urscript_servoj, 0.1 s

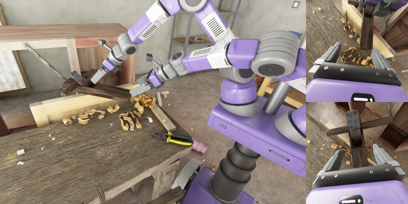R joints 36 23 -24 98 -47 5 -131, 343 -687 193, 31 -56 -77, -88 -48 0, 94. L joints -51 77 31 74 74 -32 81, 289 -486 198, 37 -68 -63, -88 -48 0, 94. Torso joints 249. Camera 773 -15 598, -65 -50 -58, -65 75 8
servoj([0.6352, 0.4085, -0.4231, 1.7149, -0.8253, 0.0825, -2.2795]) # right
rq_move(0) # right
servoj([-0.8948, 1.3496, 0.5489, 1.2963, 1.2912, -0.5514, 1.4089]) # left
rq_move(0) # left
set_torso([0.249])

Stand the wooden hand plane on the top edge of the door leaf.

halt
